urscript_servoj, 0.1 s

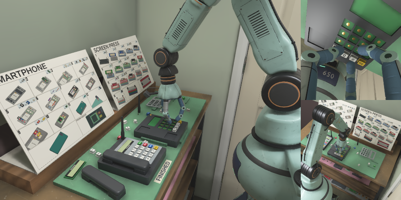R joints 11 19 123 8 42 79, 333 -49 74, -17 10 -98, -13 -99 -8, 29, tips 0 -23 147, 20 11 147, -20 11 147. Torso joints 282. Base. Camera 159 755 526, 29 -86 -41, -95 -32 2
servoj([0.1916, 0.3268, 2.1534, 0.1432, 0.7281, 1.3815])
rq_move(203)
set_thumb([0.000, -0.023, 0.147])
set_index([0.020, 0.011, 0.147])
set_middle([-0.020, 0.011, 0.147])
set_torso([0.282])
set_base([0.000, 0.000, 0.0000])

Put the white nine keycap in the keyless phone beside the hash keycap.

servoj([0.1398, 0.3254, 2.1481, 0.1217, 0.7090, 1.0698])
rq_move(202)
set_index([0.020, 0.012, 0.147])
